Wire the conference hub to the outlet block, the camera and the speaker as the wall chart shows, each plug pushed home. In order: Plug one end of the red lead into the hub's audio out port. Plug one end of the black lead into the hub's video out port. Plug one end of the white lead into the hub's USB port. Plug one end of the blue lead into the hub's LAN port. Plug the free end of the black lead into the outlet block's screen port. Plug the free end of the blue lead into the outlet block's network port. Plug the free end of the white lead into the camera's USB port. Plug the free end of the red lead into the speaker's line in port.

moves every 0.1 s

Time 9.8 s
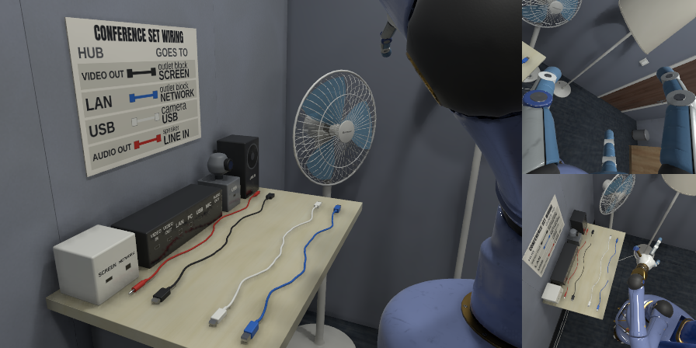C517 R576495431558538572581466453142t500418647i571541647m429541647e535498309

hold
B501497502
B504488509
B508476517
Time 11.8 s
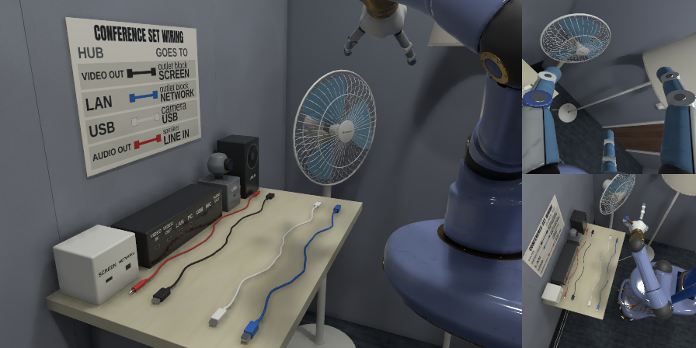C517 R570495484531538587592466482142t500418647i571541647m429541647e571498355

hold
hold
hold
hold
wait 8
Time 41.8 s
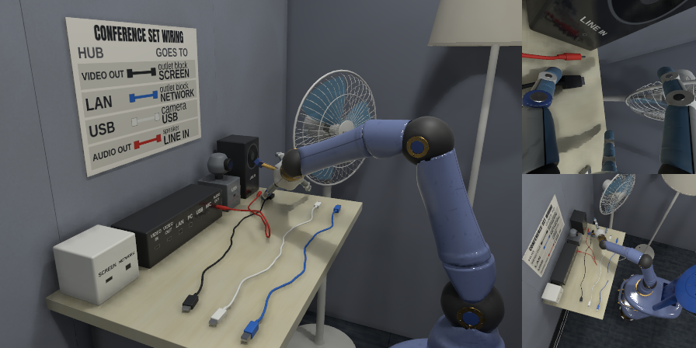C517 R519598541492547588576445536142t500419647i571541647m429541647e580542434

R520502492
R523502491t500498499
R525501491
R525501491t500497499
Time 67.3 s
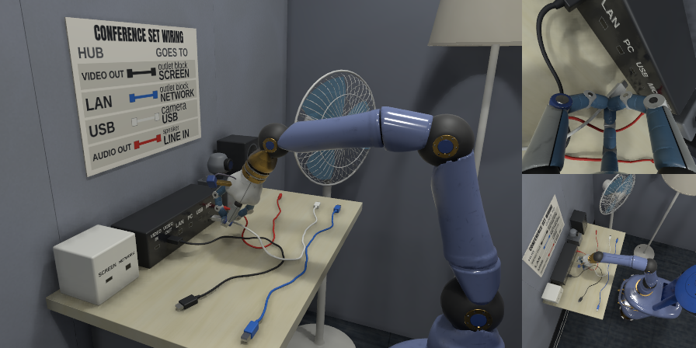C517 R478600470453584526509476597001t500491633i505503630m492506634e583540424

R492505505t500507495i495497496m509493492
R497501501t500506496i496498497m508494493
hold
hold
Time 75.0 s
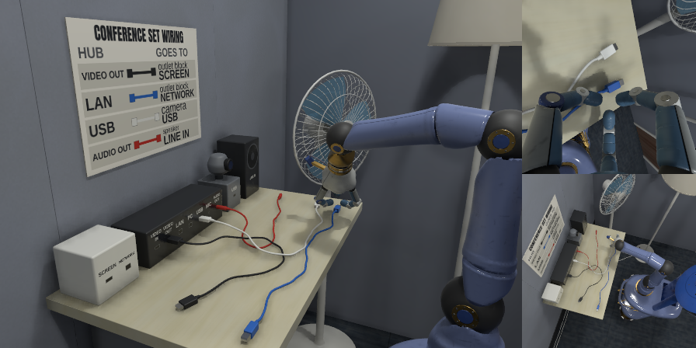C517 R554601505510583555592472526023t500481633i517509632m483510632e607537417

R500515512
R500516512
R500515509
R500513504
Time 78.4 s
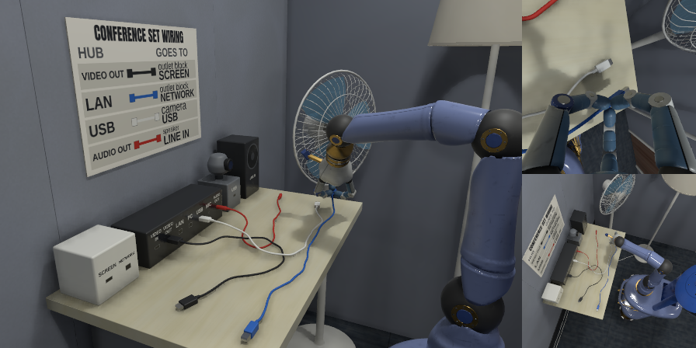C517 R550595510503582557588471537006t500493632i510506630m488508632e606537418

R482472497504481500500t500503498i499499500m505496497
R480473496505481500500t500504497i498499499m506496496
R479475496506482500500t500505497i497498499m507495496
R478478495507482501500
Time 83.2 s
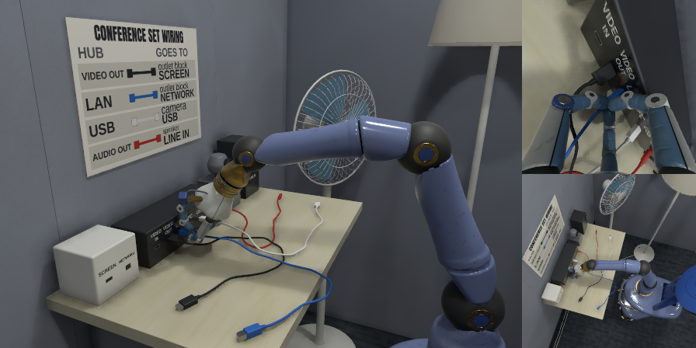C517 R460601454443580519490471595003t500493633i506504629m489507633e574543424

R503500499
R503500499
Rt500509494i496497497m509494493
Rt500509494i495497496m510493492
Ri494496496m510492492
hold
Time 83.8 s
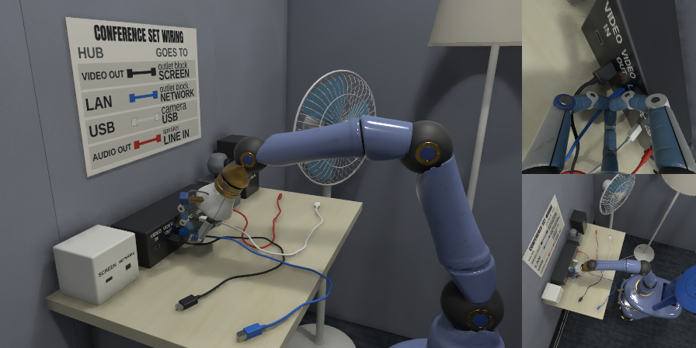C517 R461601454443580519490470595002t500494634i507505630m490508633e575543423

Rt500505495i497498498m507494494
Rt500497498i503501501m501497497
R502499500t500491499i506503502m497500499
R504499499t500491500i507504503m496500500
R504499498t500492500m496501500
Rt500496500m498501500
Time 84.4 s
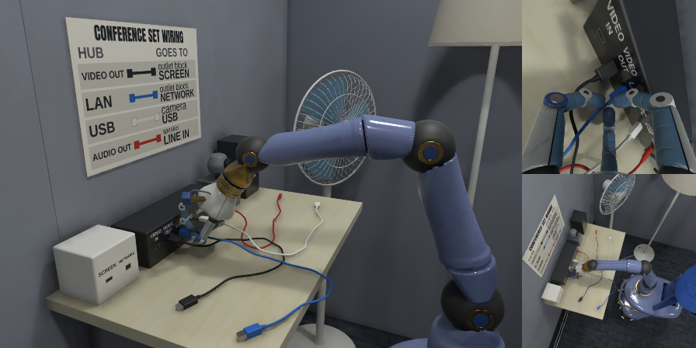C517 R462601454443580519490470595014t500485633i513508633m487507633e576542423

Ri501500500
hold
hold
R502499499
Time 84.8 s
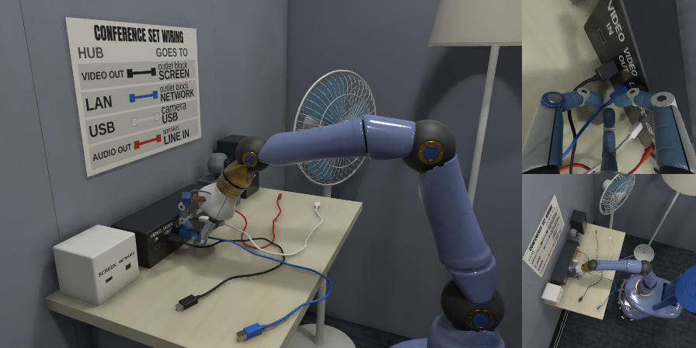C517 R462601454443580519490470595016t500483632i514508633m486508632e576542423

R504497499500500502500t500497500i503502500m497502500
R508492497501500504500t500496500
R511489495502500506500
R514484493503499507500t500499500
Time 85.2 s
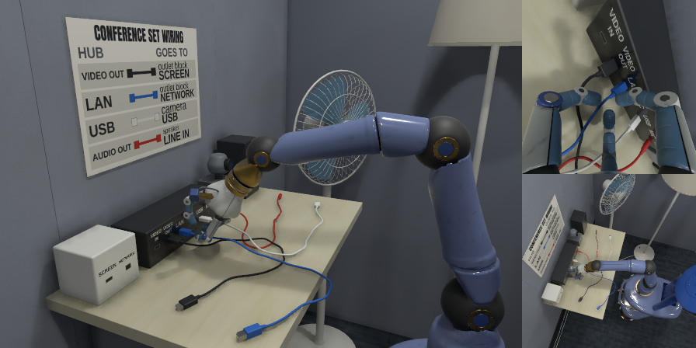C517 R466598452438576520492468594023t500479633i516509633m484510633e582540422

R515481493504499509500t500501500
R513480492503497510500
R508481490503494510500
R502484488502490508500
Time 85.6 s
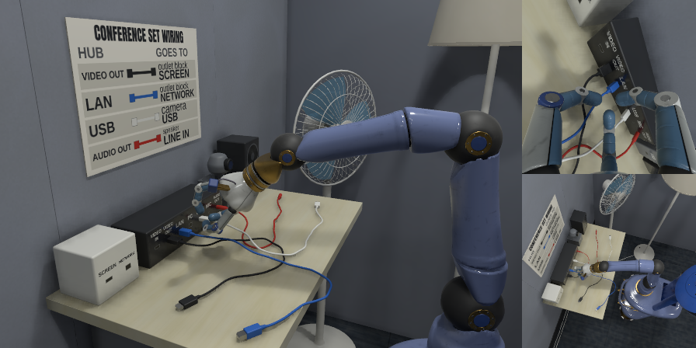C517 R470589448427565519490462592023t500480633i517510633m484510633e594538420

R496487486502487507500
R493489484501484506500
R492492482501481505500
R493494481500480504500
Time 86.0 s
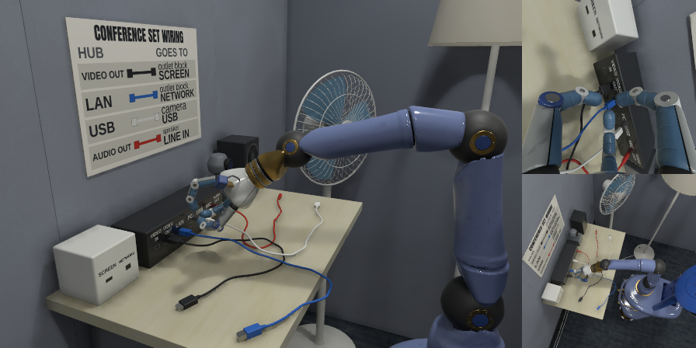C517 R467585441419558502472459587023t500481633i516510633m483510633e596537420

R494497478500480502500
R497498477500480499500
R499499477500480497500
R503499476501481494500
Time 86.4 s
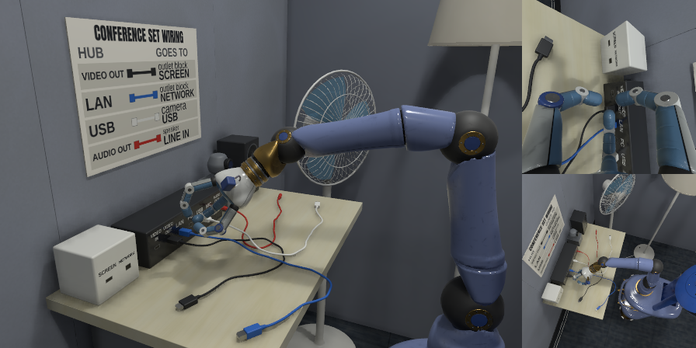C517 R466584431423560480448459575023t500481633i516510633m484510633e593538421

R505500475502482492500
R507503475503482490500
R508509476504483489500
R509516476506484489500
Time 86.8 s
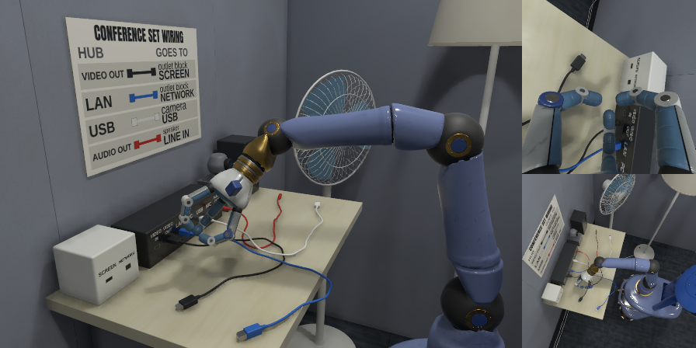C517 R469587420439572466426464557023t500481633i517510633m484510633e587539422

R510523476507485489500
R511528477506486490500
R510530480505488492500
R508524485504491494500
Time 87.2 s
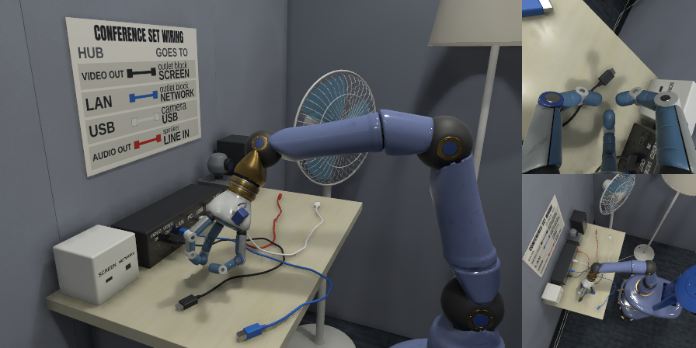C517 R474599410456581462413470539023t500481633i517510633m484510633e582540421

R505517490503494496500
R503508495501497498500
hold
hold
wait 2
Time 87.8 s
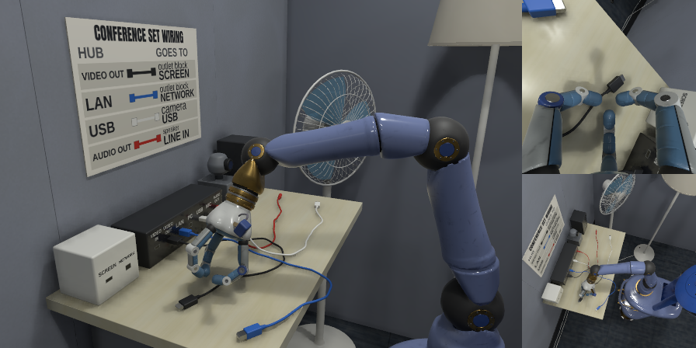C517 R475602409459583462411472535023t500481633i517510633m484510633e581541421

R496503496500499500500e495502496
R492507493
R489512491500499500500
R490513492500499501500
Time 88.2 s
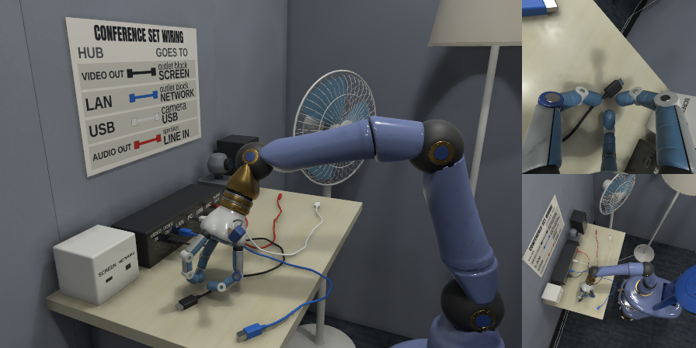C517 R472605406460583462410472534023t500481633i517510633m484510633e578542420

R493514493
R497512497500499500500
R500508500
R500505500
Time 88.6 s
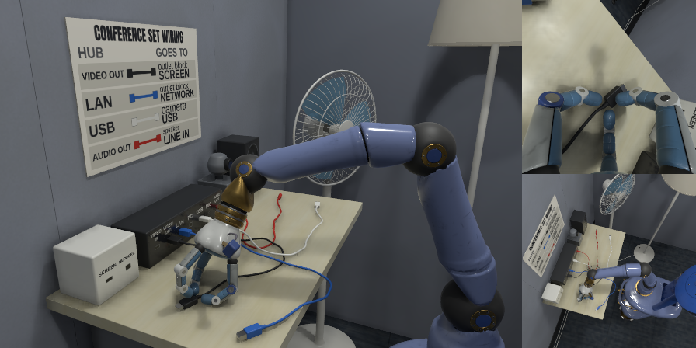C517 R471609404460583461410472532023t500481632i517510633m484510633e575543420

R500503500
hold
Rt500499501
hold
Rt500502501i498498500m502498500
Rt500504501i496497500m504497500
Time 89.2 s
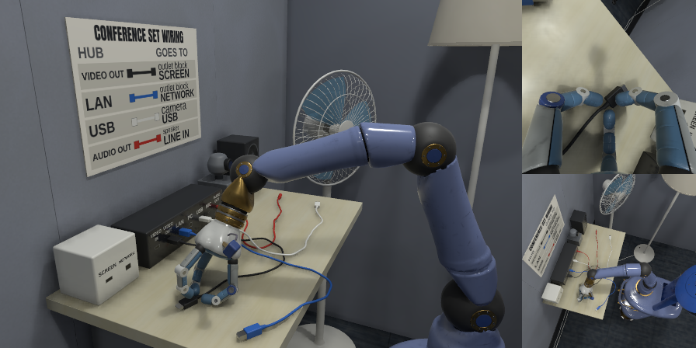C517 R471610404461583461409473532020t500482632i516509633m484509633e575543420

Rt500504501i496497500
Rt500504500i495498500m504497500
Rt500504500i495498500m504497500
Rt500504500i495498500m504497500
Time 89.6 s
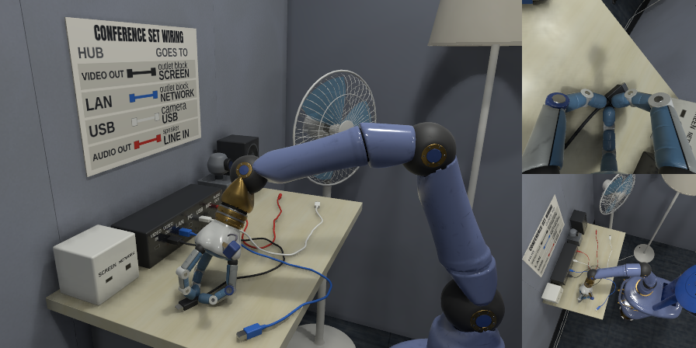C517 R471610404460583461410472532010t500488633i511506633m489506633e575543420

R499502500t500504500i499500500m501500500
Rt500501500i498499499m502499499
R499502500t500503498i494497497m505497497
R500498500t500503497i493496496m506496496
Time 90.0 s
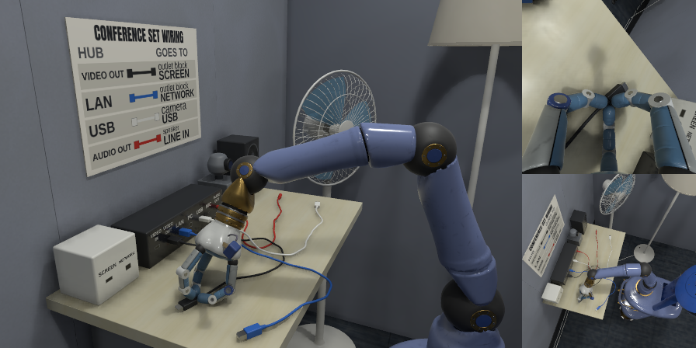C517 R471610404460583461410472532007t500489633i511506633m491505632e575543420

R500494500
R500490500
R500487500t500503498
R500485500t500502499i500500501m503498498
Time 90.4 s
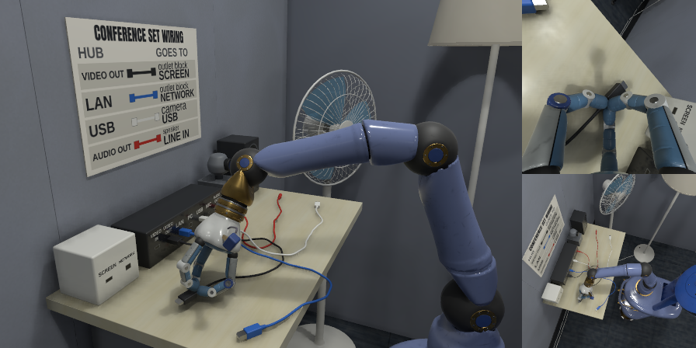C517 R471605404460583461410472532003t500489632i505503630m491506632e576543420

R500484500
R500490500
hold
hold
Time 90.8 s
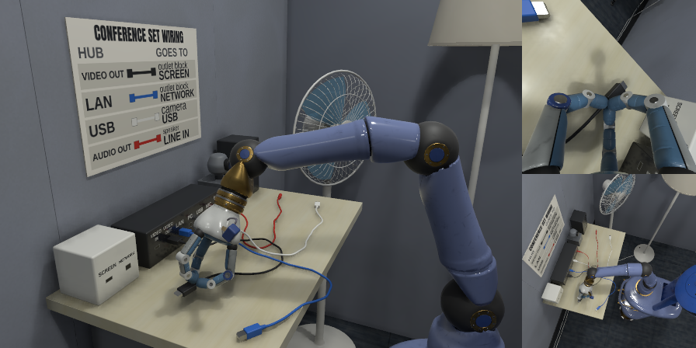C517 R471602404460583461410472532003t500489632i506503630m491506632e576542420

R499498500499502501500t500503498i499499499m504497497
R499496500498504502500t500505497i496498497m507496495
R498492500496506504500
R496489500495509506500m507495495
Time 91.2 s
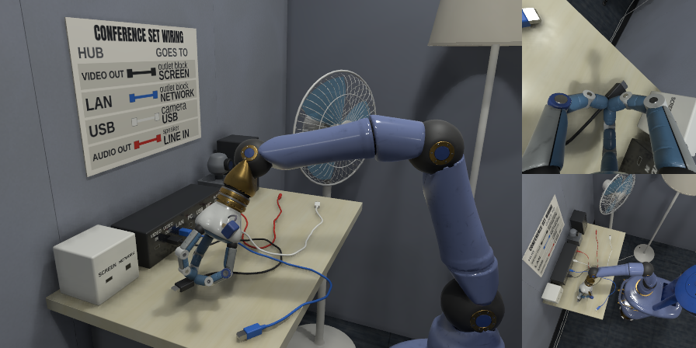C517 R470600404454580461413470540002t500490632i505503630m491506632e578542420

R495487499494512507500t500505497
R494485498494515508500
R493486498495516508500
R492487497495517507500i496497498
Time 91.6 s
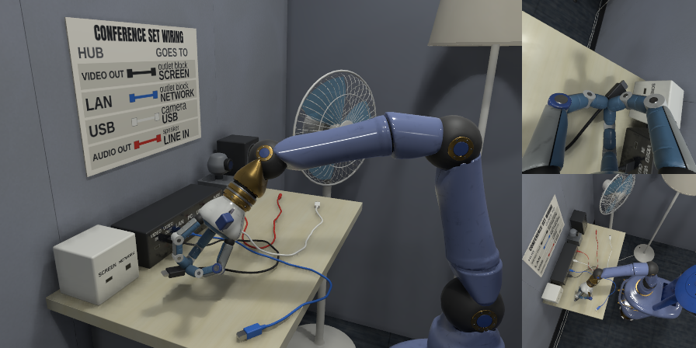C517 R466594404438571467428465560002t500490632i505503630m492506633e585540419

R492490497496518505500
R491493497498519503500t500506496m508495494
R491495497499520502500t500507496i495497497m509494494
R490498496499520501500t500507495i494497495m510493492
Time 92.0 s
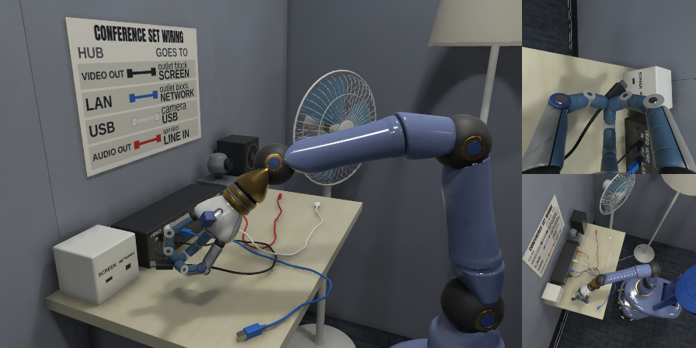C517 R462591403428568483449465578001t500490633i505503630m492506633e588539417

R490499496499520500500t500508495i493496495
R490499497500520499500
R490499497500520498500m510493491
R489499497500520497500
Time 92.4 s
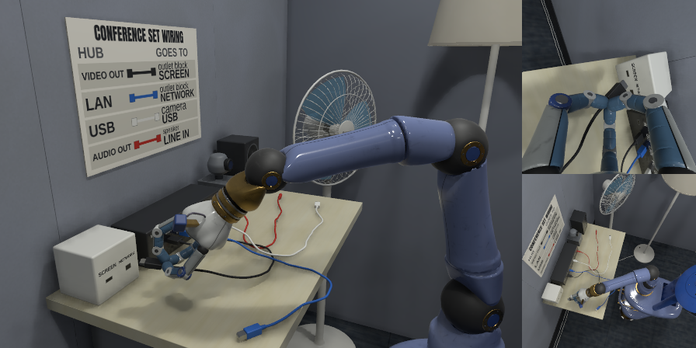C517 R458591402428569503472467590001t500490633i505503630m492506633e584540412

R489500497500520496500
R489500497499520495500
R487504497498519495500
R486508497498517494500t500507495i494497496m509494492
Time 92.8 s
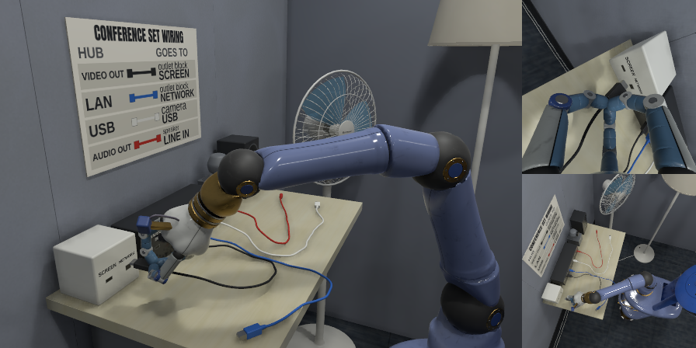C517 R453592401437575520496471595001t500490633i505503630m492506633e574544405

R484513498497513494500t500506496i495497497m508494494
R483516499497510494500
R483517500498506496500i496497497
R485515501499503497500
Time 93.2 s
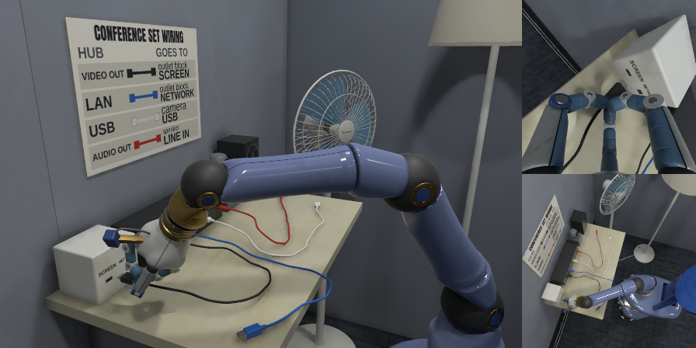C517 R446599401446580525506474596001t500490633i505503630m492506633e561552401

R490509502
R494504502
hold
hold
hold
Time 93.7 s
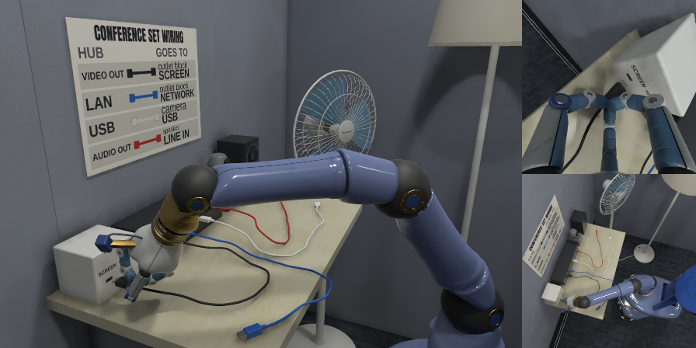C517 R444601402447581525506474596001t500490633i505503630m492506633e557554400

R498500500498501500500
R495501501497501500500
R494501503497502500500
R495501503498502500500
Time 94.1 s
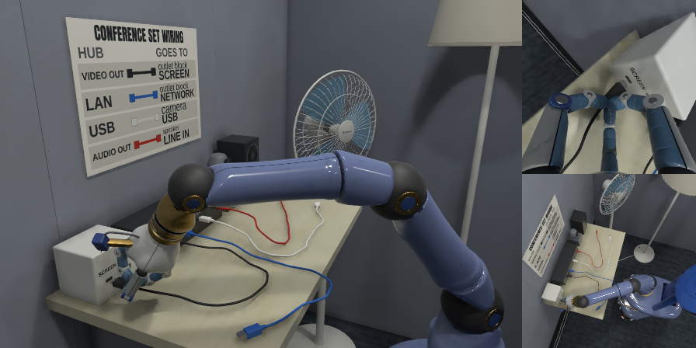C517 R442601402447582523508477597001t500490633i505503630m492506633e555556401

R495501502
R494500502499500500500
R494499503
R494499503
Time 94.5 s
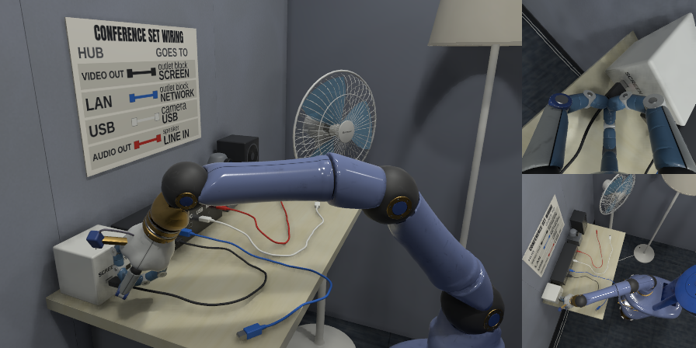C517 R440601403448582523508479597001t500490633i505503630m492506633e553558401

R493500503i495497497
R492500504t500507495i494497496m510494492
R492500505t500508495m511493492
R493501505t500509494i493496495m511494491
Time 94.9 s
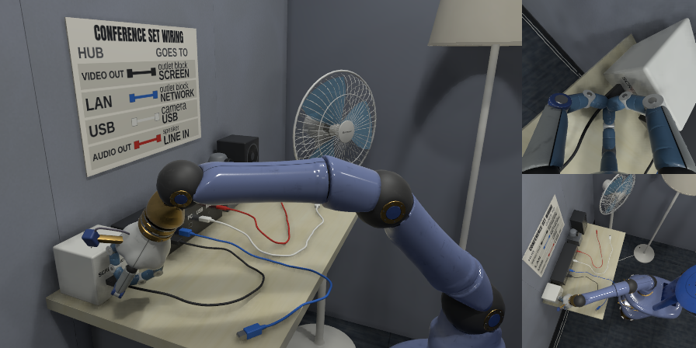C517 R438601404448582522508479597001t500490633i504502630m491505633e550560402

hold
R497501503
R500501502
R503501500
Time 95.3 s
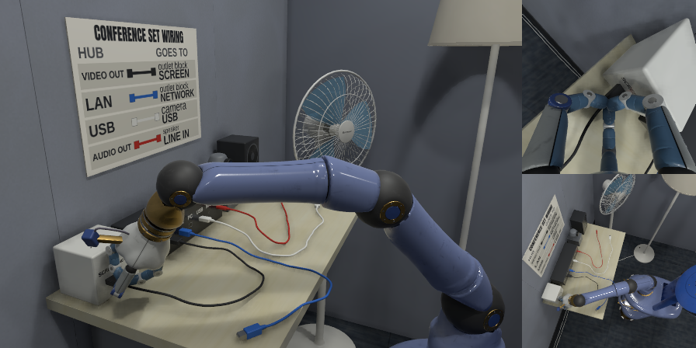C517 R438601404447582522508479597001t500490633i504502630m491505633e551559402

hold
R502500500t500507495i495497496m510494492
Rt500506496i495497497m509494493
hold
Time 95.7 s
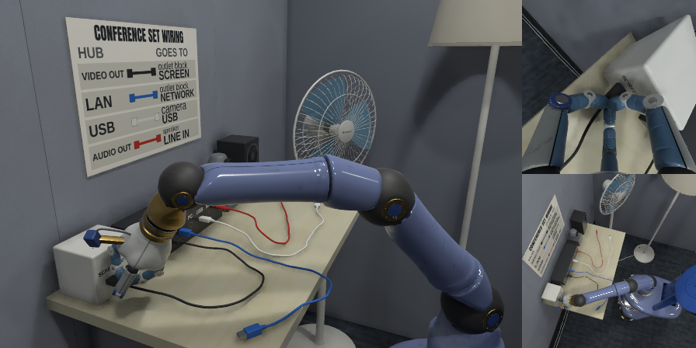C517 R439601404447582523508479597001t500490633i505503630m492506633e552559402

Rt500507496
Rt500504497i498499498m506496495
R500499499t500498498i504502500m500499497
Rt500494499i508505502m495501499
Rt500494500i508505502m495502499
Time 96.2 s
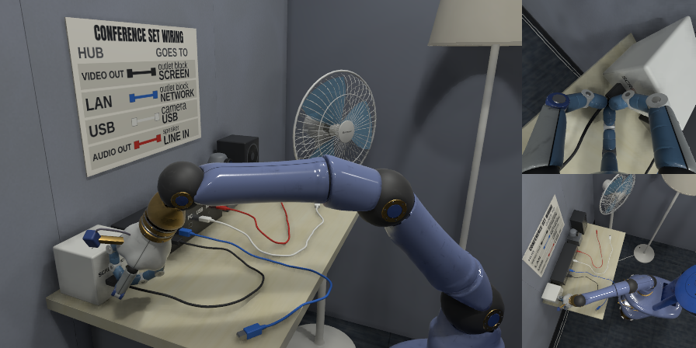C517 R438601404447582522508479597008t500487632i509506631m490506632e551559402

Rt500495501i506503502m495502500
Rt500499501
Rm499500500
hold
R502499500
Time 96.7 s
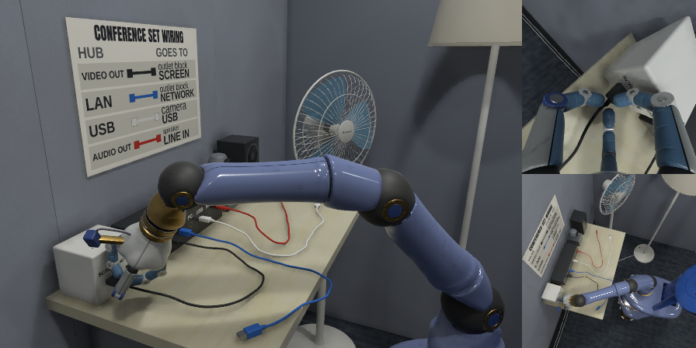C517 R439601404447582523508479597015t500485633i513507633m486508632e551559402

R504499499
hold
hold
R500500500
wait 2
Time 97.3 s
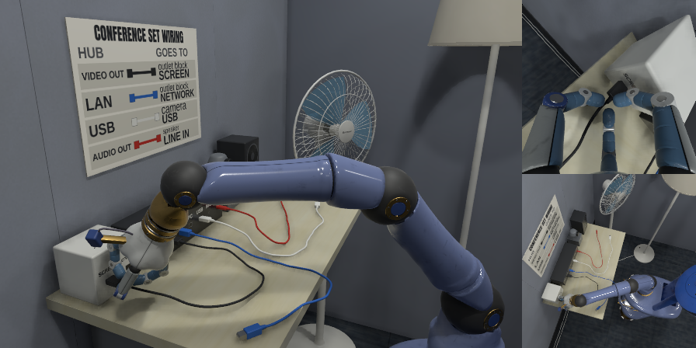C517 R440601403447582523508479597015t500485633i513507633m486508632e553558402

R502499500501500500500
R503497499501500501500
R506494497502499503500
R509491496504497504500t500497499i502502500m498501500
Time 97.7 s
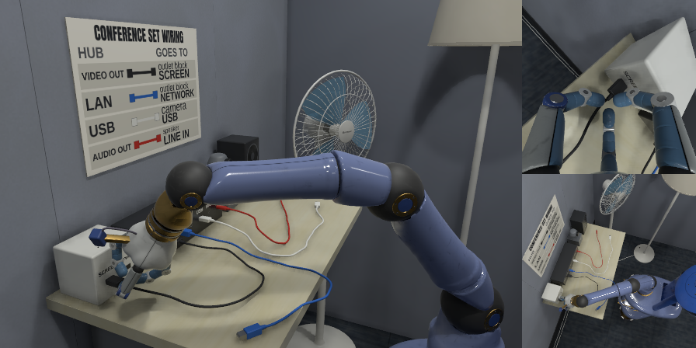C517 R441599403445580524508476597015t500485633i513507633m486508632e555556401

R513486494506497506500t500496499i503502500m497502500
R515483494507496508500
R519482493508494509500
R522484494507492508500
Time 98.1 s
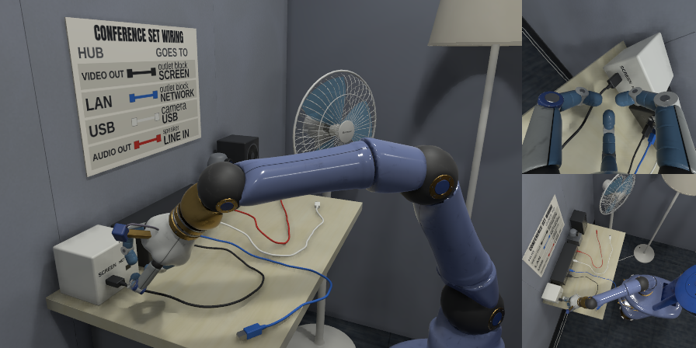C517 R448592400434570527504467594022t500481632i516509633m483509632e567549400

R527488493505490505500
R532493493503487503500
R537497492502484502500
R540499492501482501500
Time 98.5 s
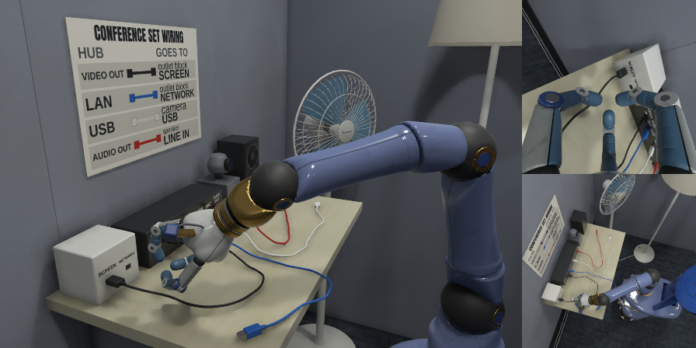C517 R462589396426565516486462592023t500481632i516509633m483509632e584540407

R542500493500481499500
R542500493500480498500
R541500493500480496500
R540500493500481494500
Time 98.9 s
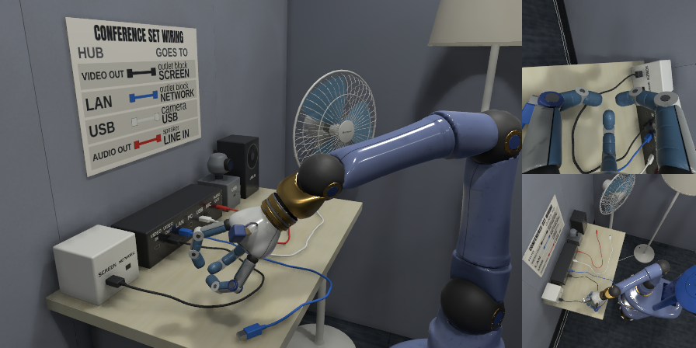C517 R480590392426567494460462583023t500481632i516509633m483509632e602537418

R538502492500482492500
R537505492501482491500
R535510493502483490500e512502519
R533515493503483489500
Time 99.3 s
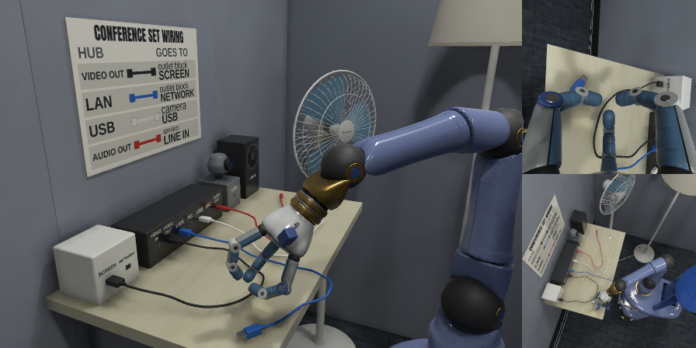C517 R496593389437575479436466569023t500481632i516509633m483509632e612538426

R528518493503485489500
R524518494503488491500
R517515496502492494500
R510511498501495496500
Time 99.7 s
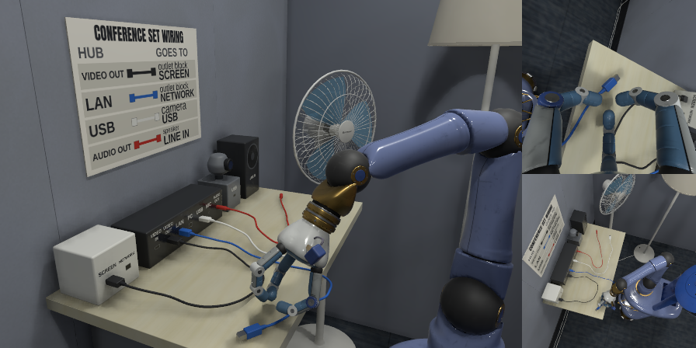C517 R505600386449582473423471557023t500481632i516509633m483509632e613538430

R505506499501497497500
hold
hold
hold
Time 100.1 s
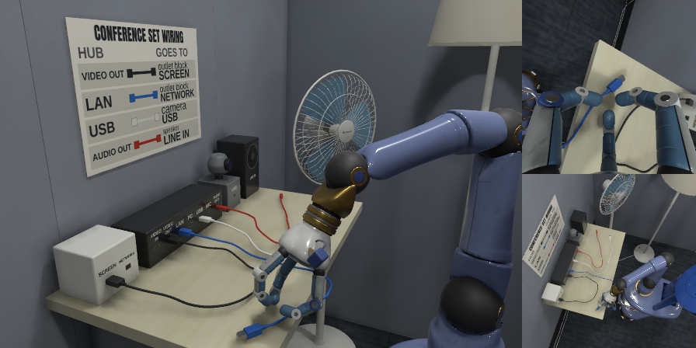C517 R506601386451583473422472556023t500481632i516509633m483509632e613538430

R495504498
R491509496500499500500
R488513494
R489514494500499500500
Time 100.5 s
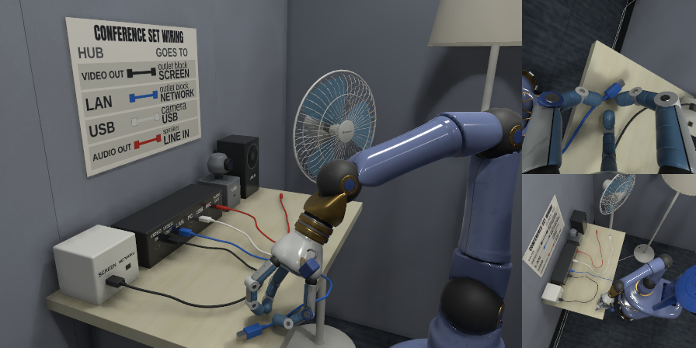C517 R502605384452583472421472555023t500481632i516509633m483509632e609537427

R492514496
R496512499
R499509500
R500506500
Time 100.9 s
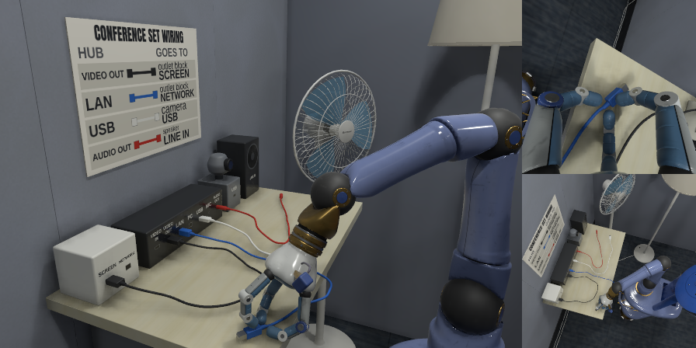C517 R501610384452583472421472555022t500481632i516509633m484510632e606537424

Rt500500501
Rm500499501
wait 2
Rt500505501i496498500m504497500
R499502500
R499503500t500505500i496497500m504497500
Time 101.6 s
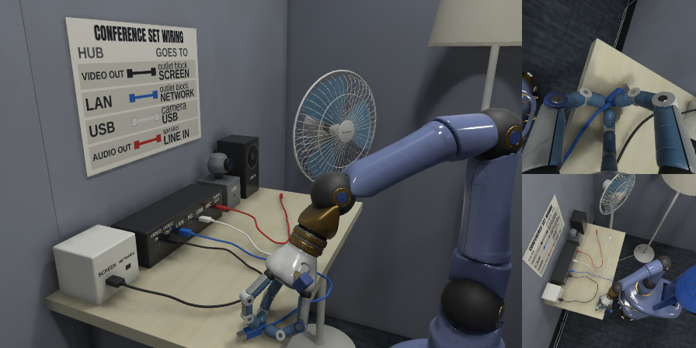C517 R501610383452583472421473555015t500486633i514508632m487508633e606537424

Rt500505500i499500500m504497500
Rt500504500m504497500
Rt500504500m500499500
Rt500501499i498499499m501498498
Rt500502497i495497497m504496496
